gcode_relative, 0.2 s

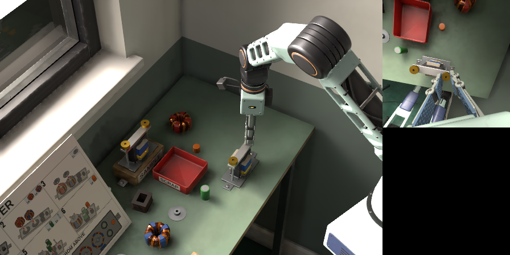R 477 60 868, 0 1 -100, 74 -67 0, 22. Camera -369 867 2120, 56 -40 -72, -61 -80 -3

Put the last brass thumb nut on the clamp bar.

G91 G1 X0.0 Y0.0 Z0.0 A-0.1 B0.0 C23.0 S37.5
